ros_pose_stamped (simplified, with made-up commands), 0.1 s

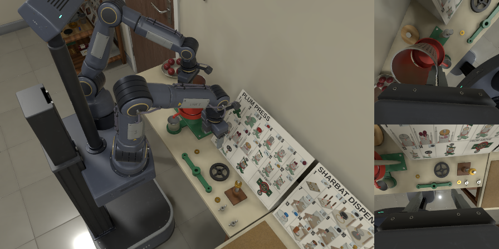R 359 -306 242, 0 0 -100, -1 -100 0, 74. L 420 -33 240, 0 0 -100, -87 -49 0, 4. Base. Camera -111 -887 1236, 33 54 -78, 85 -53 -1
right_pose: {position: {x: 0.3588, y: -0.3058, z: 0.2418}, orientation: {x: -1.000, y: 0.004, z: 0.000, w: 0.000}}
right_gripper: {position: 0.0743}
left_pose: {position: {x: 0.4202, y: -0.0326, z: 0.2400}, orientation: {x: 0.864, y: -0.503, z: 0.000, w: 0.001}}
left_gripper: {position: 0.0036}
base: {forward: 0.0000, left: 0.0000, turn_left: 0.000}

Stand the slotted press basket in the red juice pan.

right_pose: {position: {x: 0.3589, y: -0.3058, z: 0.2418}, orientation: {x: -1.000, y: 0.004, z: 0.000, w: 0.000}}
left_pose: {position: {x: 0.4071, y: -0.0416, z: 0.2321}, orientation: {x: 0.864, y: -0.503, z: 0.001, w: 0.002}}
left_gripper: {position: 0.0000}
base: {forward: 0.0000, left: -0.0001, turn_left: 0.000}
